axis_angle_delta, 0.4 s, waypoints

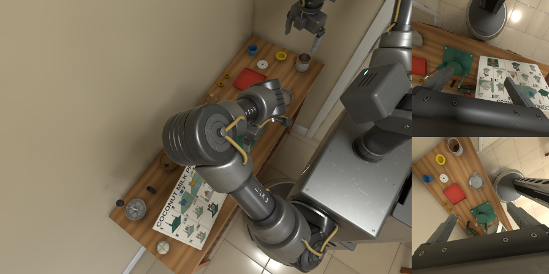R 376 -348 1282, -1 0 -100, -97 25 1, 110. L 325 27 1207, 0 0 -100, -10 100 0, 110. Base. Camera 174 357 1993, 33 -27 -91, -80 -59 -11

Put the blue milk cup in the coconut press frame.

right position: 0.0 0.0 0.0; rotation: -0.22 -0.97 -0.04 0.5
left position: 0.0 -0.2 0.0; rotation: 0.17 0.02 -0.99 0.4
base: 0.0 0.0 12.8
